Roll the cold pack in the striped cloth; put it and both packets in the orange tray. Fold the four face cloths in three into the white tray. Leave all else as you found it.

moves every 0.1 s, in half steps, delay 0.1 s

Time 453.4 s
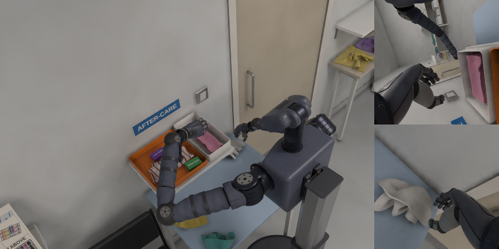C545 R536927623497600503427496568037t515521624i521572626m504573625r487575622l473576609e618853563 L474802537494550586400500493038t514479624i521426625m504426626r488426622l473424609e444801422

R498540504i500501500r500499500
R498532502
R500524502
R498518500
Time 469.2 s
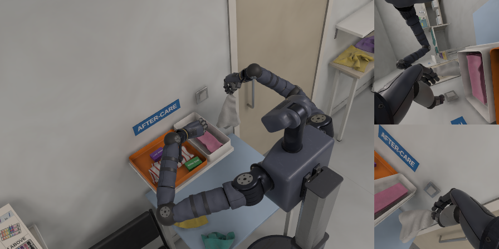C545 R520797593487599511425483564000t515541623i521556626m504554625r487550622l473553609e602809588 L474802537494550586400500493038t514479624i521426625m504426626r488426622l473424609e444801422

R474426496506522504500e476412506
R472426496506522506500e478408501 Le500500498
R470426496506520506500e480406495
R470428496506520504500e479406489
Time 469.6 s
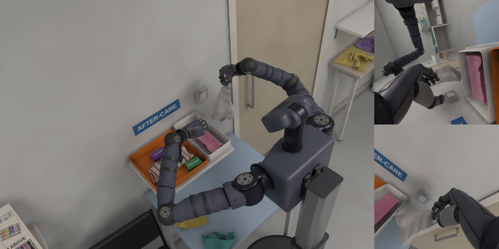C545 R514781592486598517437478574000t515541623i521556626m504555625r487550622l473553609e597791590 L474802537494550586400500493038t514479624i521426625m504426626r488426622l473424609e444801422

R472434496506520504500e479410483
R476444496506518504500e483424481
R482460497504512502500e485452485
R490476499502508502500e487478491
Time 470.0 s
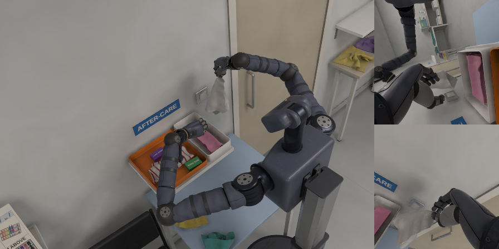C545 R508767592486596523448473581000t515541623i521556626m504555625r487550622l473553609e592771586 L474802537494550586400500493038t514479624i521426625m504426626r488426622l473424609e444801422

R496490500502504502500e492490496
hold
hold
hold
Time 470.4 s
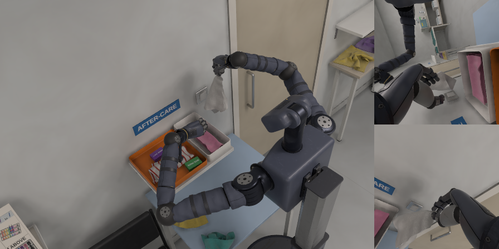C545 R507765592486596524451472582000t515541623i521556626m504555625r487550622l473553609e591768585 L474802537494550586400500493038t514479624i521426625m504426626r488426622l473424609e444801422

hold
hold
hold
hold
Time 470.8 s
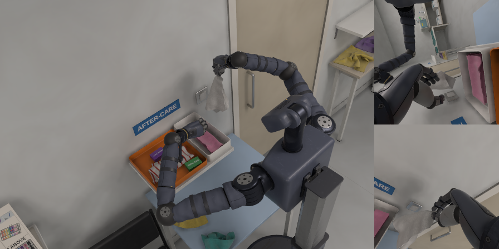C545 R507765591486596524451472582000t515541623i521556626m504555625r487550622l473553609e591768585 L474802537494550586400500493038t514479624i521426625m504426626r488426622l473425609e444801422

hold
hold
hold
hold
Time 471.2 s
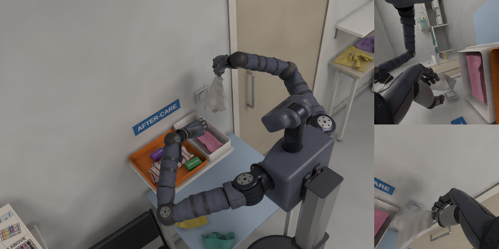C545 R507765591486596524451472582000t515541623i521556626m504555625r487550622l473553609e591768585 L474802537494550586400500493038t514479624i521426625m504426626r488426622l473424609e444801422

hold
hold
hold
hold
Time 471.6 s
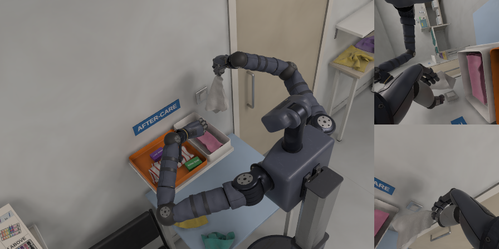C545 R507765591486596524451472582000t515541623i521556626m504555625r487550622l473553609e591768585 L474802537494550586400500493038t514479624i521426625m504426626r488426622l473424609e444801422

hold
hold
hold
hold
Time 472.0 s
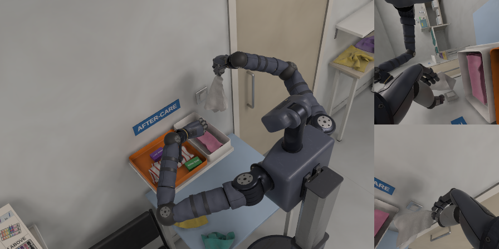C545 R507765591486596524451472582000t515541623i521556626m504555625r487550622l473553609e591768585 L474802537494550586400500493038t514479624i521426625m504426626r488426622l473425609e444801422

hold
hold
hold
hold
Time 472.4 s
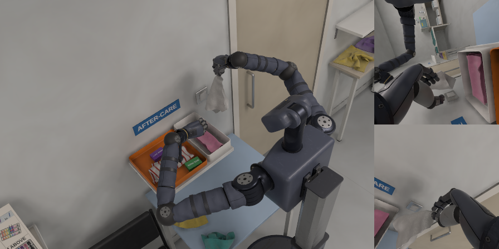C545 R507765591486596524451472582000t515541623i521556626m504555625r487550622l473553609e591768585 L474802537494550586400500493038t514479624i521426625m504426626r488426622l473424609e444801422

hold
hold
hold
hold
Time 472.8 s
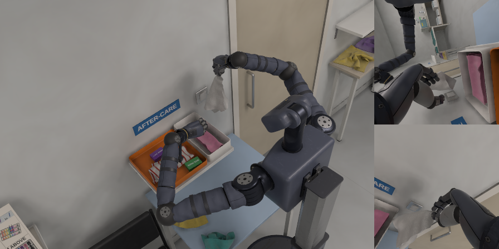C545 R507765591486596524451472582000t515541623i521556626m504555625r487550622l473553609e591768585 L474802537494550586400500493038t514479624i521426625m504426626r488426622l473425609e444801422

hold
hold
hold
hold
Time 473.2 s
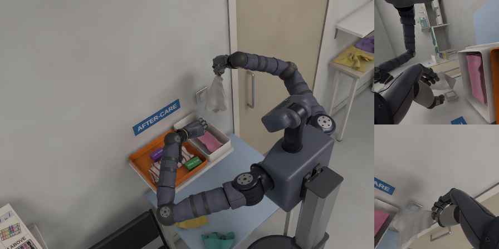C545 R507765591486596524451472582000t515541623i521556626m504555625r487550622l473553609e591768585 L474802537494550586400500493038t514479624i521426625m504426626r488426622l473425609e444801422

hold
hold
hold
hold
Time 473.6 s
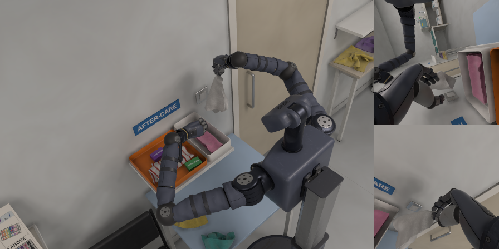C545 R507765591486596524451472582000t515541623i521556626m504555625r487550622l473553609e591768585 L474802537494550586400500493038t514479624i521426625m504426626r488426622l473424609e444801422

hold
hold
hold
hold
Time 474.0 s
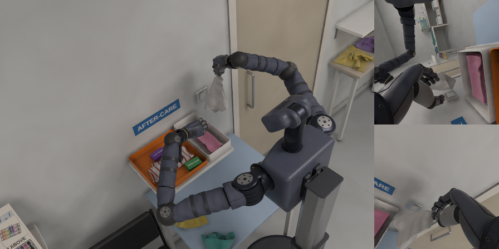C545 R507765591486596524451472582000t515541623i521556626m504555625r487550622l473553609e591768585 L474802537494550586400500493038t514479624i521426625m504426626r488426622l473425609e444801422

hold
hold
hold
hold
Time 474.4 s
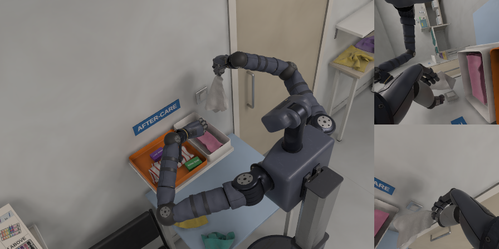C545 R507765591486596524451472582000t515541623i521556626m504555625r487550622l473553609e591768585 L474802537494550586400500493038t514479624i521426625m504426626r488426622l473425609e444801422

hold
hold
hold
hold
R496498498 L508500503500496500500
